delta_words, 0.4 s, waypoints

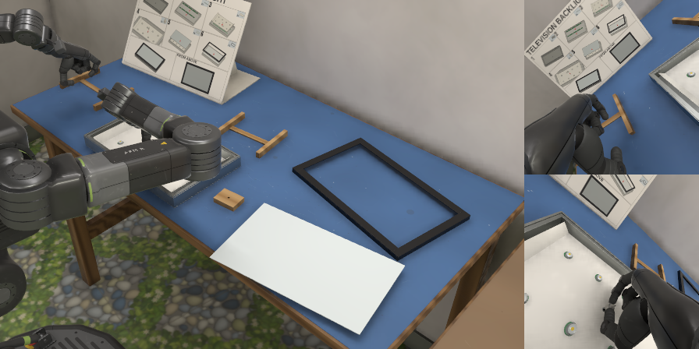R -260 948 1283, 2 100 -2, 68 0 73, 2, tips 19 34 106, 20 57 108, 6 45 63, -10 43 56, -22 41 51. L -501 867 1487, 0 100 0, -68 0 -73, 30, tips 16 -15 107, 16 -79 108, 7 -43 74, -10 -41 66, -22 -39 60. Base. Camera 971, 0 63 78, 100 0 0

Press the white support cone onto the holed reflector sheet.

R down 8 near 1 tipnear 2 tipright 1 close 2t501510495i501489494m500499500r500500500l501499501 L right 0 tipaway 0 open 1t501501500i500500500m500500500r500501499l500500499 B500500500
